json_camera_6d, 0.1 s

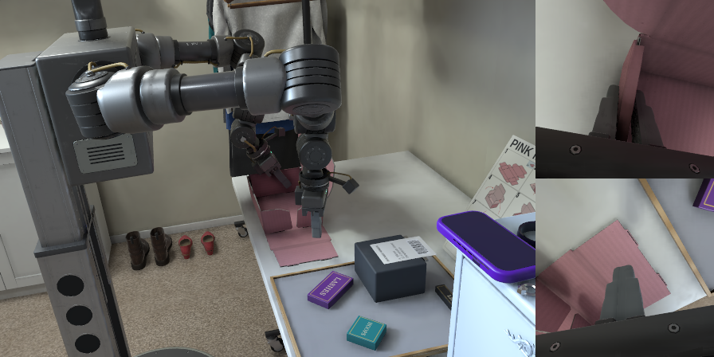R 115 125 1168, 7 90 43, -21 43 -88, 0. L 55 11 1506, 60 68 42, 19 39 -90, 15. Base. Camera 1491, -8 -91 -41
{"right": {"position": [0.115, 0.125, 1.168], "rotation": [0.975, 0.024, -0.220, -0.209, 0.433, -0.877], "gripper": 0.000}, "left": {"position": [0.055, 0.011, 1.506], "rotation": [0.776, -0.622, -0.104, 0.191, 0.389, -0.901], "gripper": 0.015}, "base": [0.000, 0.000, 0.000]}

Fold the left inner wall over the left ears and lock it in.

{"right": {"position": [0.130, 0.147, 1.153], "rotation": [0.995, -0.094, 0.041, 0.077, 0.431, -0.899], "gripper": 0.000}, "left": {"position": [0.057, 0.023, 1.512], "rotation": [0.778, -0.619, -0.106, 0.190, 0.392, -0.900], "gripper": 0.010}, "base": [0.000, 0.000, -0.001]}
